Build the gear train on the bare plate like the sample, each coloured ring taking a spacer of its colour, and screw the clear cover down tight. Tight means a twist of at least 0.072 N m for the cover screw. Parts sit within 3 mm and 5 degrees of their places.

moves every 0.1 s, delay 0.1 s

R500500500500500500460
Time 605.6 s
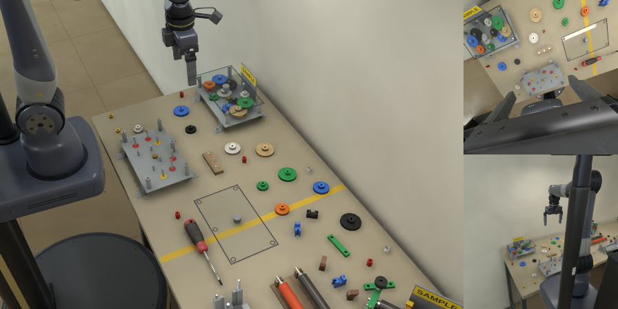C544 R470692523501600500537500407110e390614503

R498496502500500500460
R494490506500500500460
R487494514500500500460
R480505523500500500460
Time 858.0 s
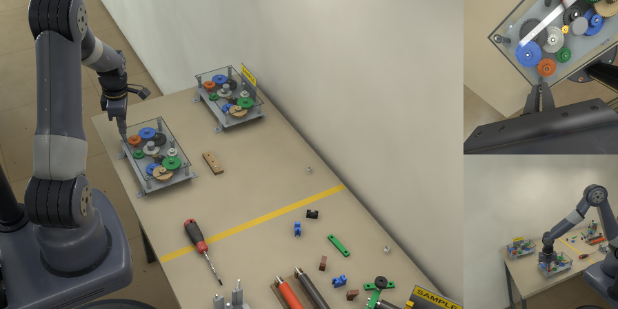C544 R420753536500600500499500400008e414630480

R500499499500554499500
R500499499500555499500
R500499499500555500500
R500499499501555499500
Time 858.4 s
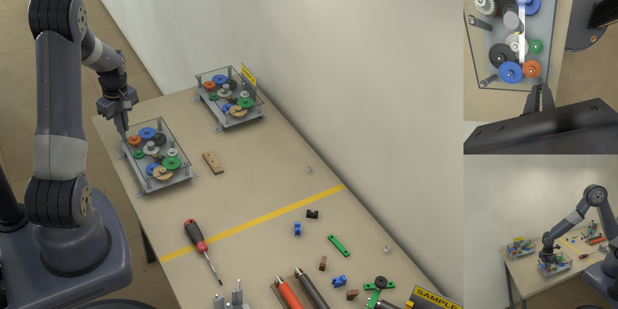C544 R420753536500600500426500433008e414630481

R500499499500550499510
R500499499500531500507
R500499499500511500500
hold
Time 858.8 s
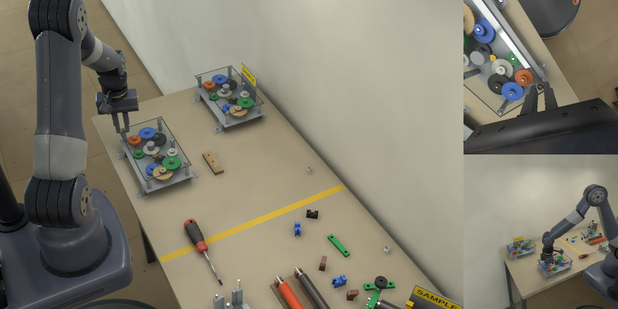C544 R420753536500600500401500485015e414630480

hold
hold
R500500499500477500500
R500500499500454500500
R500500499500446501500
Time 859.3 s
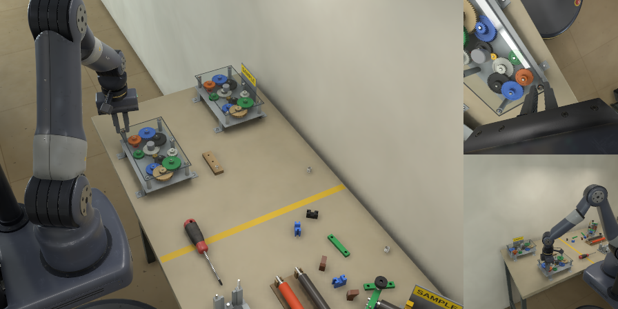C544 R420753536500600500404500472015e414630480

R500499499500446501500
R501499499500446501500
R500499499500445501500
R500500499500446501500
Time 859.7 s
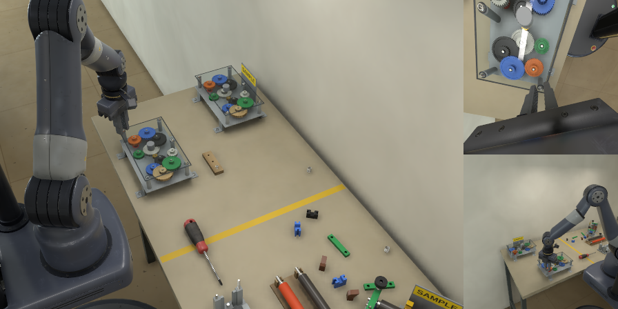C544 R420753536500600500455500411015e414630480

R500500499501446501500
R501499499501446500500
R500499499500446500500
R500499500500445500500
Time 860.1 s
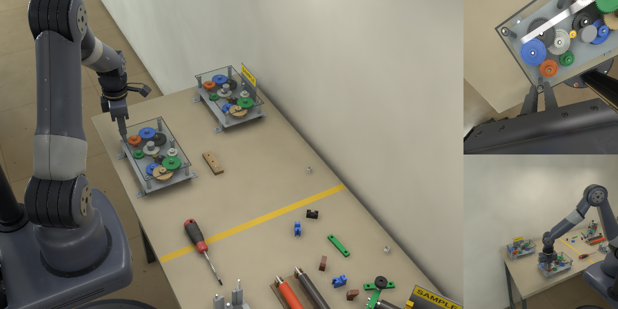C544 R420753536500600500535500406015e414630480

R500500500500445501500
R500499499500445501500
R500499499500445500500
R500499498500446500500
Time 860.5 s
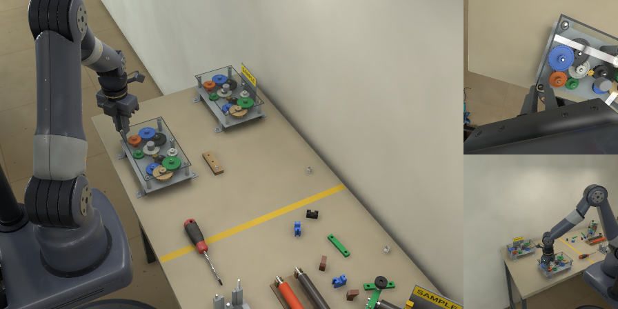C544 R420753536500600500593500463015e414630480

R500500499500446500500
R501500499500446501500
R501499499500445501500
R500499499500445500500
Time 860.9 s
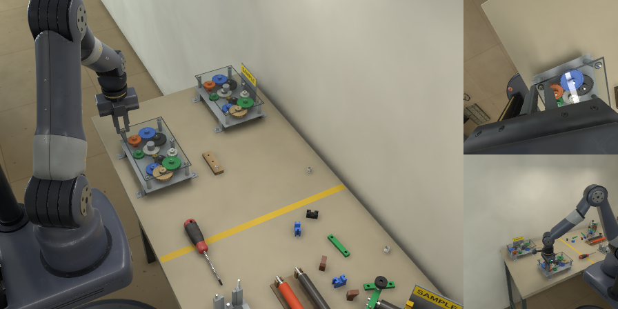C544 R420753536500600500590500543015e414630480

R500499499500445500500
R500500499500446500500
R500500499500446501500
R500500499500446501500
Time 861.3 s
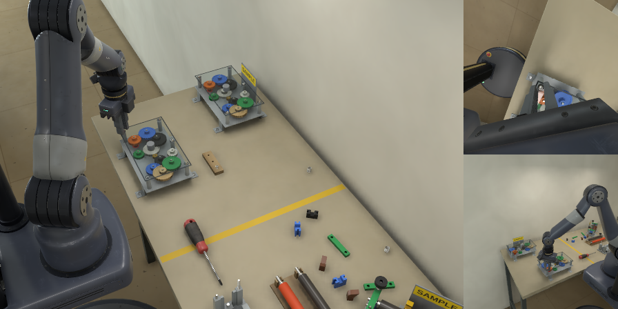C544 R420753536500600500529500596015e414630480

R501499499500446500500
R500499499500446500500
R500499499500445501500
R500499499500445501500
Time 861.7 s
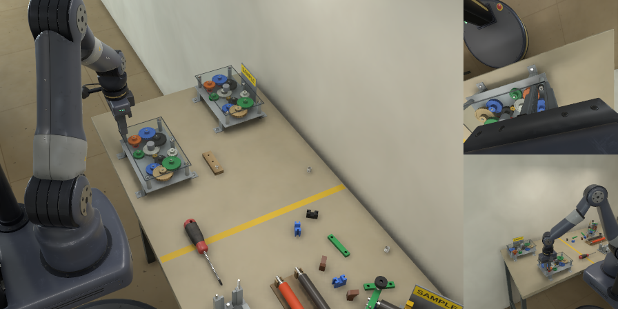C544 R420753536500600500449501586015e414630480

R500500499501450501500
R500500499501469500500
R501499499500489500500
R500499500500498500500
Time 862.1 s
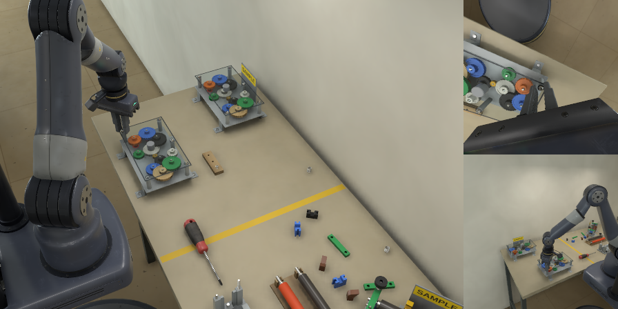C544 R420753536500600500406500535015e414630480

R500499500500500500485
hold
hold
hold
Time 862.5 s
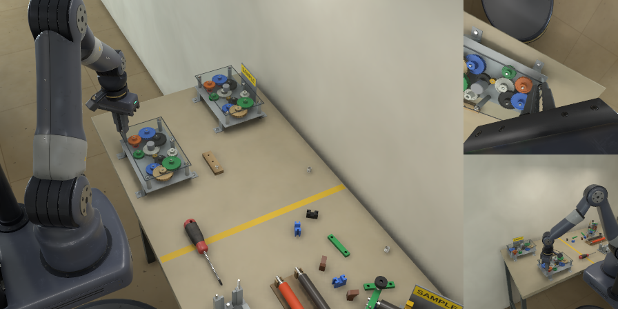C544 R420753536500600500406500533008e414630480

hold
hold
R500500499500523500500
R500500499500545500500
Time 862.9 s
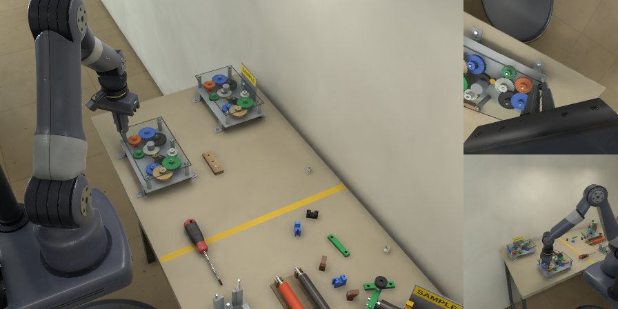C544 R420753536500600500407500538008e414630480

R500500499500552499500
R500500499500554499500
R500500499500554500500
R500500499500554500500
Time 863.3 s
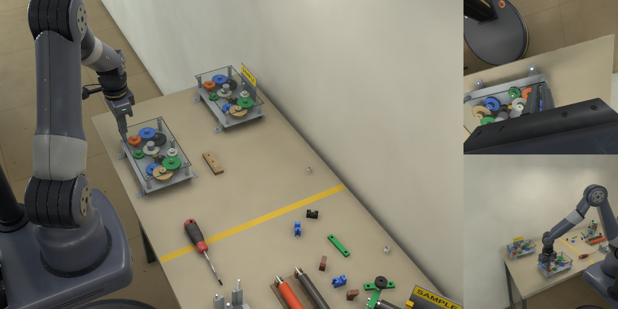C544 R420753536500600500462500593008e414630480

R500500499500554499500
R500500499500553499500
R500500499500553500500
R500500499500554500500
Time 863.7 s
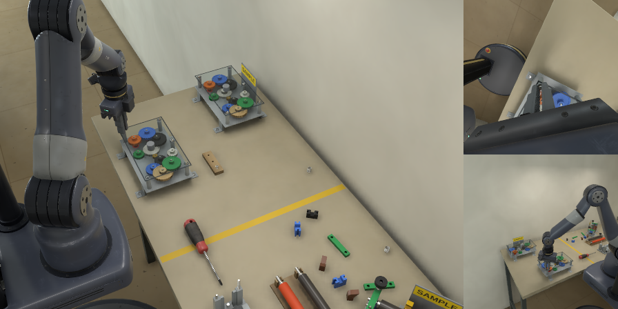C544 R420753536500600500542500591008e414630480

R500500499500553500500
R500500499500553499500
R500500499500553499500
R500500499500554500500
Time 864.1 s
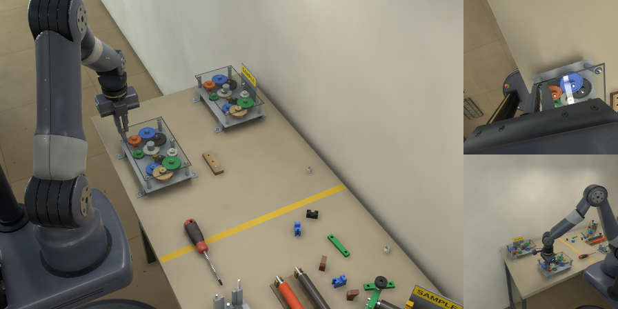C544 R420753536500600500594500533008e414630480

R500500499500555500500
R500500499500553499500
R500500499500553499500
R500500499501550500510
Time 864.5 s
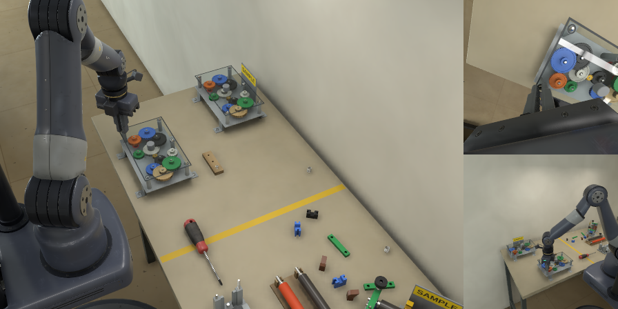C544 R420753536500600500589500454008e414630481

R500500499501531500500
R500500499500511500500
hold
hold
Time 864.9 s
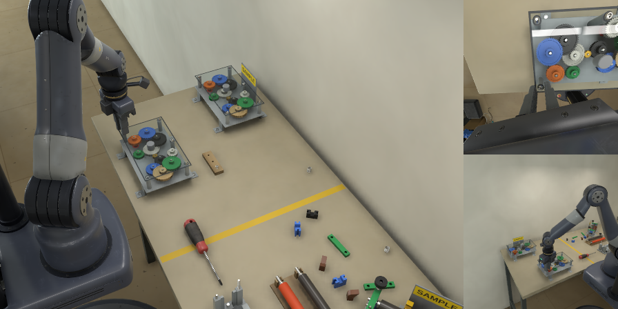C544 R420753536500600500565500424018e414630480

hold
R503491498500497500500
R508482497500491500500
R521480492500480500500
R534484487500470500500
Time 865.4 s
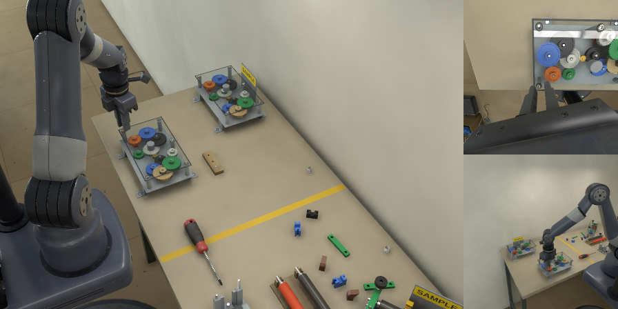C544 R423748535500600500572500431018e415629478

R544490485500466500500
R548495484500465500500
R550499482500464500500
R550502482500464500500
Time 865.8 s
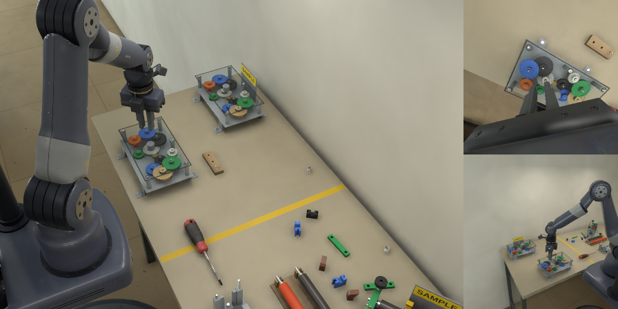C544 R442745529500600500597500476018e422626472

R550504483500465500500
R550506483500465500500
R549509483500464500500
R548511483500464500500
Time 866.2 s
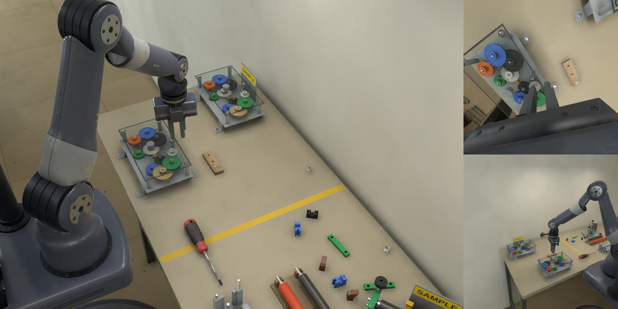C544 R464747521499600500596501529018e433627470

R548515483500464499500
R544518484500465499500
R535521488500465500500
R524522492501466500500
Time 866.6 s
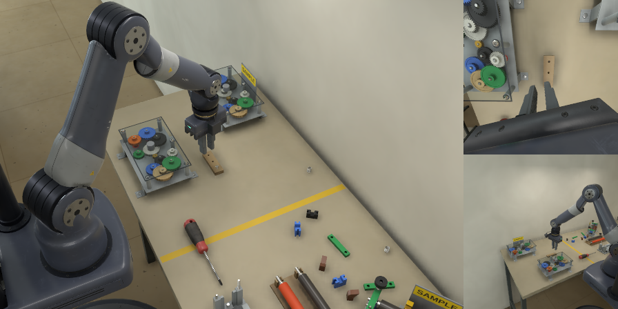C544 R484754514500600500568501574018e445633471

R512518495501476499500
R504512498500487499500
R500506499500494500500
hold
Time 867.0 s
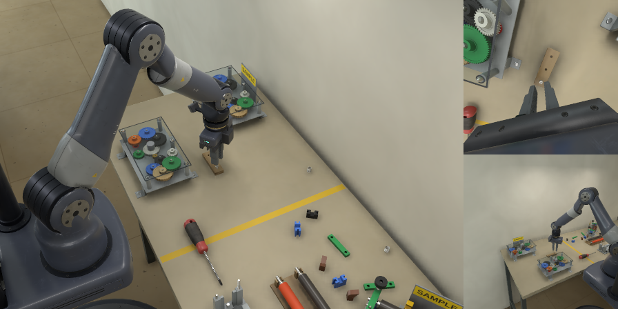C544 R489762513500600500542500591018e452638473

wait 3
R499500499
hold
hold
R499499500
hold
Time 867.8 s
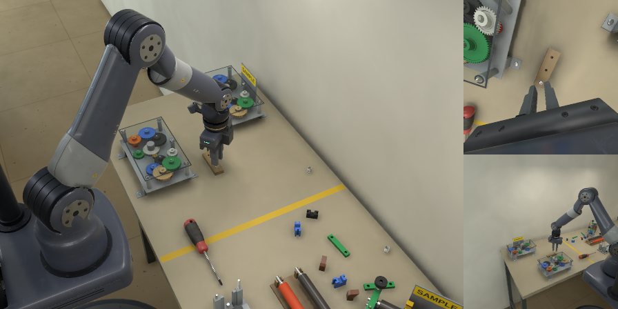C544 R489762513500600500541500591018e452638474

hold
R500505498
R500512498
R500513499
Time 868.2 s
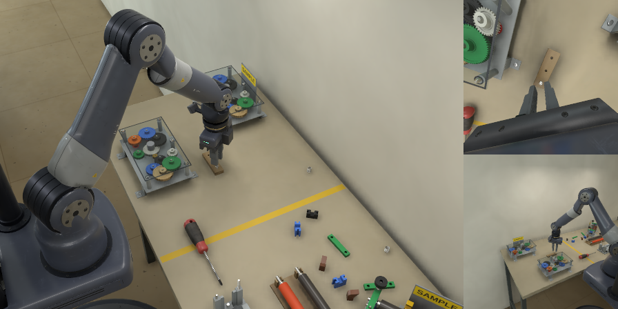C544 R489763513500600500541500591018e452639474

R500510499
R499507499
R499504499
hold
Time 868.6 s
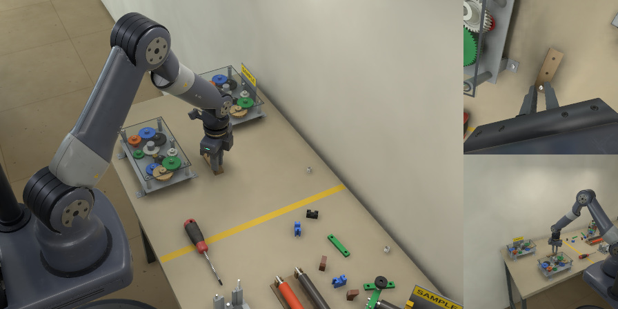C544 R489768513500600500541500591018e454641476

hold
R500499499500500500482
hold
hold
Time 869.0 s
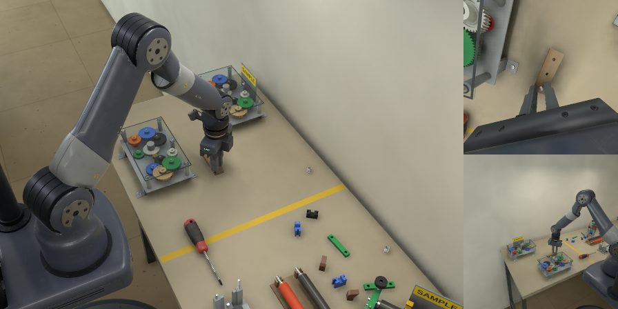C544 R489768513500600500541500591013e454642476

hold
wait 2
R500491499
R499482499500499500500
R495473496500493500500
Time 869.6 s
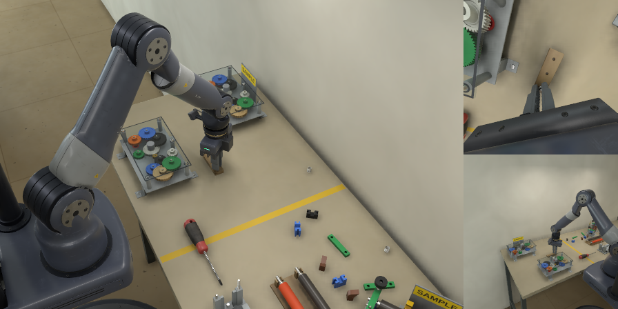C544 R489767513500600500541500591008e454641476

R489467493500486500500
R481465489500482500500
R474467486500482500500
R469472483500482500500
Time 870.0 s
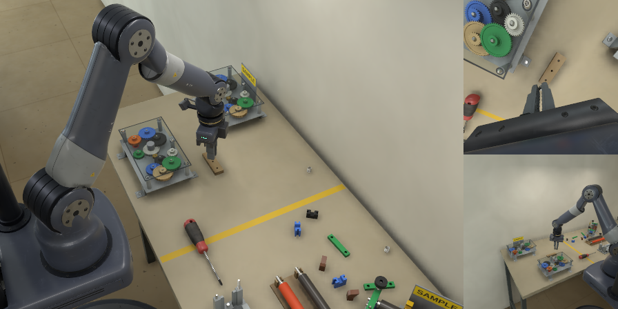C544 R485754511500600500524500597008e446632469

R465478481500482500500
R463483480500482501500
R462487479500482501500
R461491479500483501500
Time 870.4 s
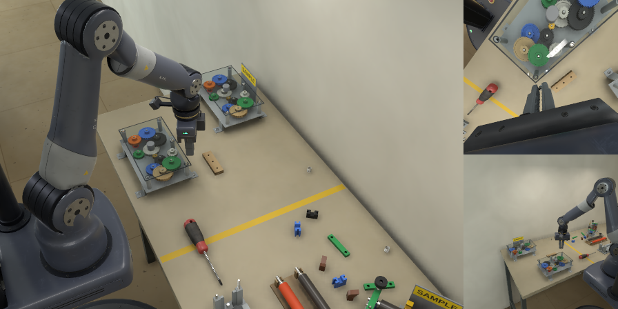C544 R470743503500600500497500600008e433622458

R461495479500483500500
R461501479500482500500
R463506480500482501500
R471513484500482501500
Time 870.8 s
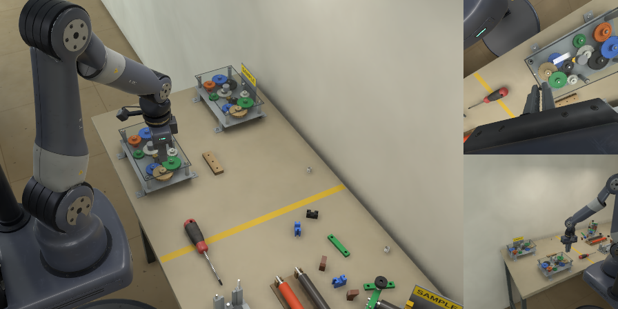C544 R452741494501600500470500595008e423617449

R481517489500483501500
R491516495500490500500
R498511498500497500500
R500505499
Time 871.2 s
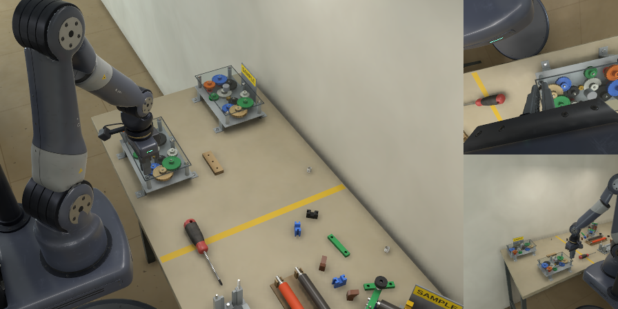C544 R443748489500600500449500586008e422617450

hold
hold
R500500499
R501501500
R501502500
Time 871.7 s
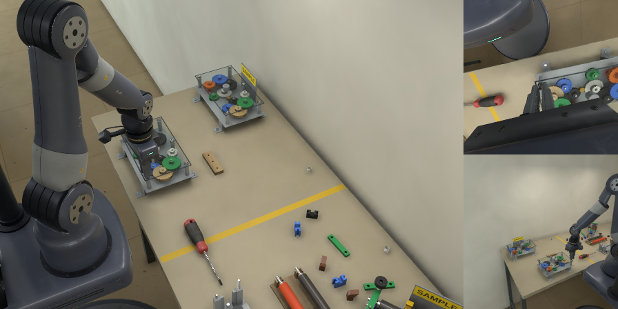C544 R443749489500600500449500586008e422618452

R501503500
R501504499
R500504499
R500503499
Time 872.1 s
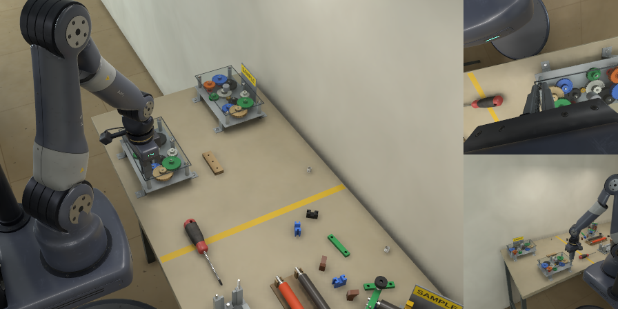C544 R444751489500600500449500586008e423618453

R500503499
R500503499
hold
hold
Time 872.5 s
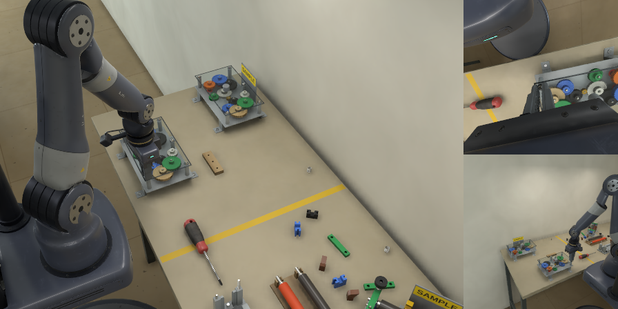C544 R443752489500600500449500586008e424619455

R500501499500521500500
R500501499500543500500
R500501499500552500500
R500501499500552499500
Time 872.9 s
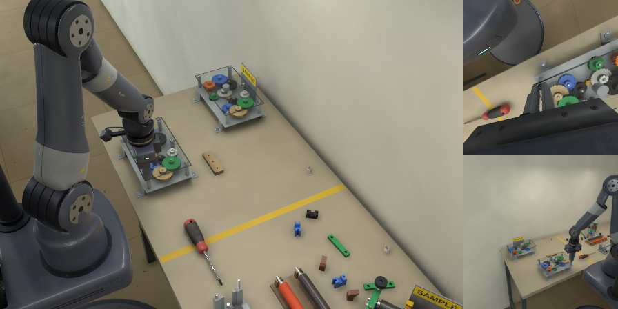C544 R443752489500600500478500598008e424619454

R500501499499552499500
R500501499500552500500
R500501499500553500500
R500501499500553500500
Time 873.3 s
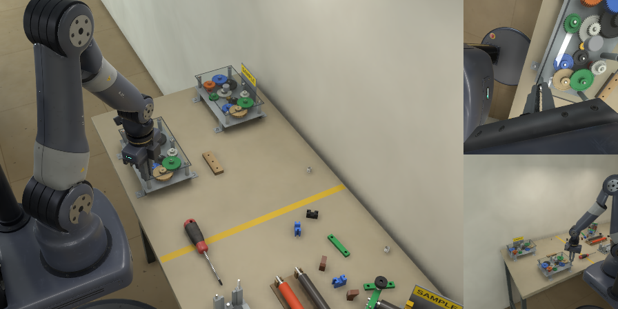C544 R443752489500600500553500585008e424619454

R500501499500552500500
R500501499500553500500
R500501499499553500500
R500501499499552500500
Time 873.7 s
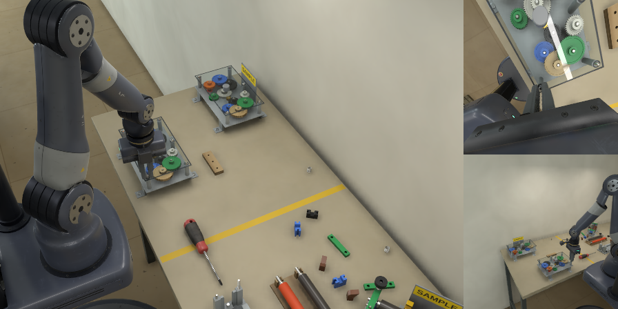C544 R443752489500600500598500521008e424619455

R500501499500552500500
R500501499500552499500
R500501499500552499500
R500501499500553500500
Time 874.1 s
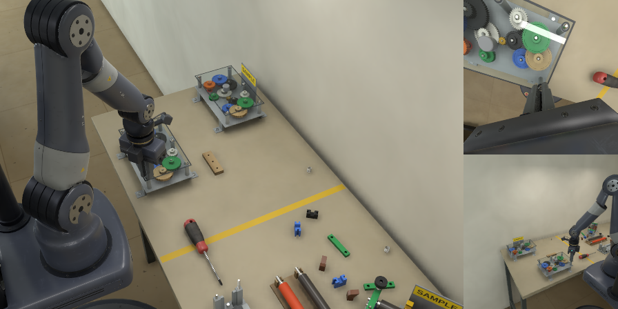C544 R444752489500600500584500446008e424619455

R500501499500552500500
R500501499500552500500
R500501499500552500500
R500501499500552500500
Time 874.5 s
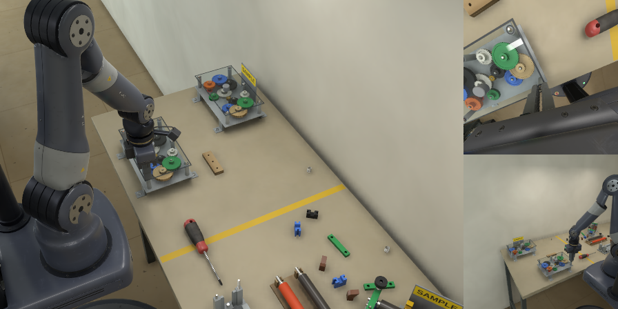C544 R444752489500600500521500402008e424619455

R500501499500552500500
R500501499500553499500
R500501499499552499500
R500501499500553500500
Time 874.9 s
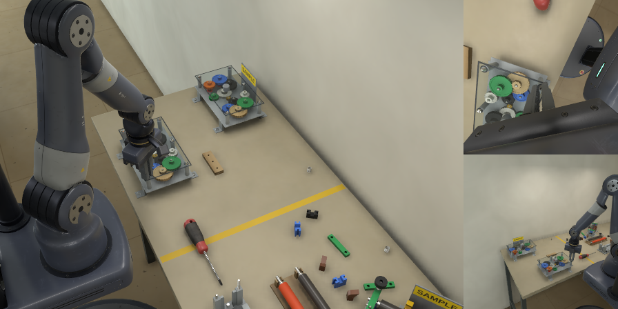C544 R444752489500600500446500416008e424619455

R500501500500553500500
R500501500500553500500
R500501500500552499500
R500501500500549499510
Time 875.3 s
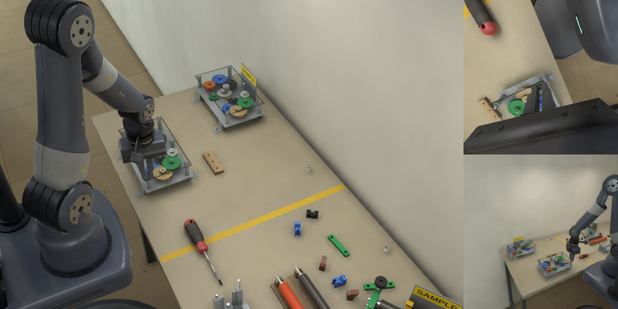C544 R443752489500600500402500479008e424619455

R500501500500530500508
R500501500500510500500
hold
hold
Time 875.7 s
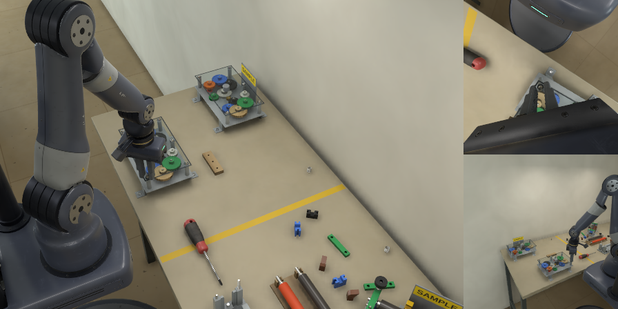C544 R443753489500600500403500525016e424619455

hold
R500500499500477500500
R500500499500454501500
R500500499500446501500
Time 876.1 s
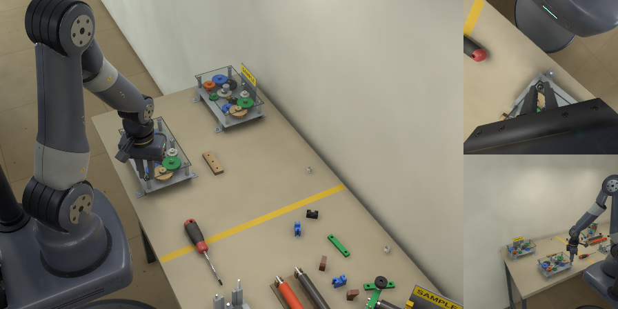C544 R443753489500600500400500501016e424619455

R501499499501447500500
R500499499501445500500
R500500499500445501500
R500500499500446501500
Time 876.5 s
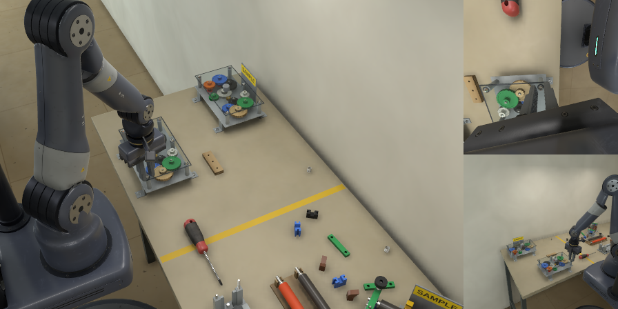C544 R443753489500600500431500428016e424619455

R500500499500445501500
R500500499500445500500
R501500500501446500500
R500499499501446501500
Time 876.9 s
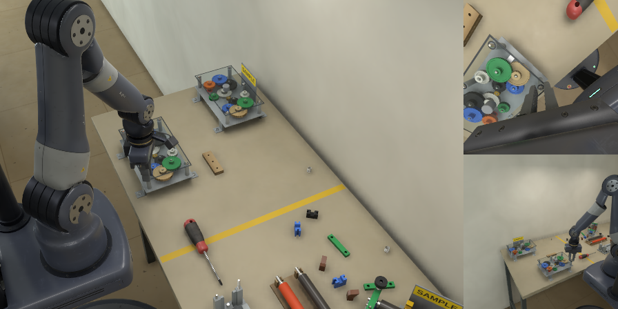C544 R443753489500600500506500400016e424619455

R500499499500446501500
R500500499500445500500
R500500499500445500500
R500500499500446500500
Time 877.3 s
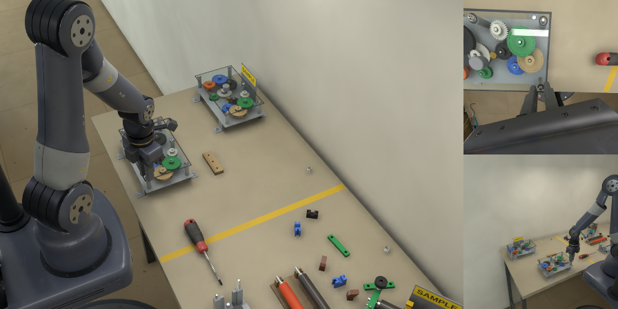C544 R443753489500600500578500437016e424619455

R500499499500446500500
R500499499500445501500
R500500499500446501500
R501500500500446500500
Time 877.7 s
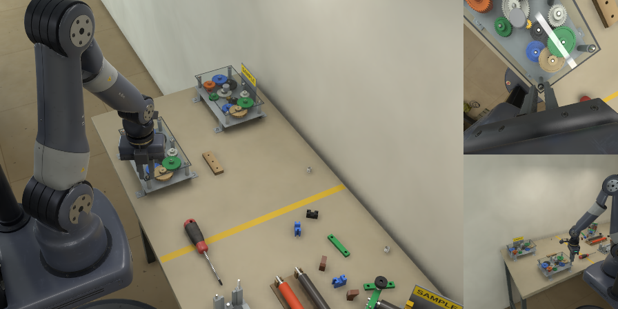C544 R443753489500600500599500515016e424619455

R500500499500446500500
R500500499500445501500
R500500499501446501500
R501499499501447500500
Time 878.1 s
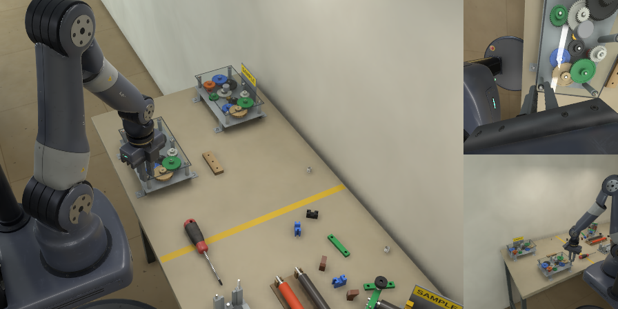C544 R443753489500600500556500583016e424619455

R500499499500446500500
R500500500500445500500
R500500500500446501500
R500500499500445501500
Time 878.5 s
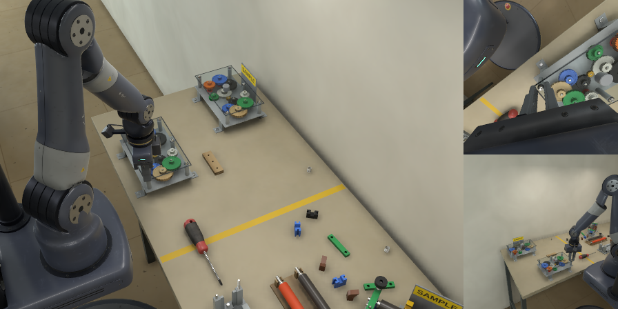C544 R444753489500600500477500597016e424619455

R500499499501450500500
R500499499501469500500
R500500499500489500500
hold
